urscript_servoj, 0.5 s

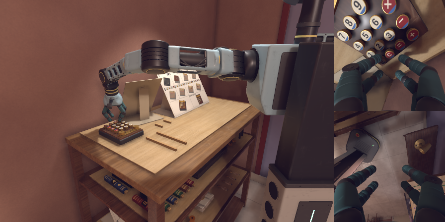R joints 122 59 -108 117 -69 99 -69, 381 -237 218, -12 -9 -99, 58 -81 0, 49, tips 19 -32 131, 19 32 131, -19 32 131, -19 -32 131. L joints 67 113 -90 74 -65 61 49, 255 717 75, 25 2 -97, -6 100 0, 30, tips 18 25 131, 19 -22 131, -19 -20 131, -19 21 131. Torso joints 744. Base. Camera -647 465 418, 95 0 -33, 0 -100 0
servoj([2.1247, 1.0256, -1.8878, 2.0494, -1.1981, 1.7307, -1.2030]) # right
rq_move(144) # right
set_thumb([0.019, -0.032, 0.131]) # right
set_index([0.019, 0.032, 0.131]) # right
set_middle([-0.019, 0.032, 0.131]) # right
set_ring([-0.019, -0.032, 0.131]) # right
servoj([1.1710, 1.9712, -1.5659, 1.2952, -1.1425, 1.0689, 0.8482]) # left
rq_move(186) # left
set_thumb([0.018, 0.025, 0.131]) # left
set_index([0.019, -0.022, 0.131]) # left
set_middle([-0.019, -0.020, 0.131]) # left
set_ring([-0.019, 0.021, 0.131]) # left
set_torso([0.744])
set_base([0.000, 0.000, 0.0000])

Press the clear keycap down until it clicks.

servoj([2.1250, 1.0269, -1.8878, 2.0502, -1.1982, 1.7308, -1.2033]) # right
rq_move(145) # right
servoj([1.1750, 1.9038, -1.5522, 1.1370, -1.1121, 1.1225, 0.7633]) # left
rq_move(190) # left
set_thumb([0.018, 0.022, 0.131]) # left
set_index([0.019, -0.023, 0.131]) # left
set_middle([-0.019, -0.022, 0.131]) # left
set_ring([-0.019, 0.022, 0.130]) # left
set_base([0.000, 0.000, -0.0002])
